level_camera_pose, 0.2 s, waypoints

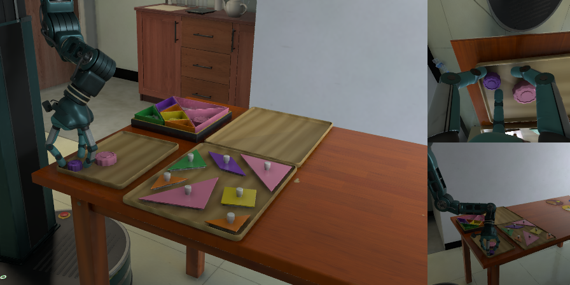R -328 504 1019, 0 100 0, 88 0 47, 52, tips 0 -35 152, 30 17 153, -29 17 152. Base. Camera 530, 1 40 92, 100 -4 0
R418626505500600500588500547052t500500500i500500500m500500500 B500500500

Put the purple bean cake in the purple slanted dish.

R418626505500600500588500547051t500501500i499499500m501500500
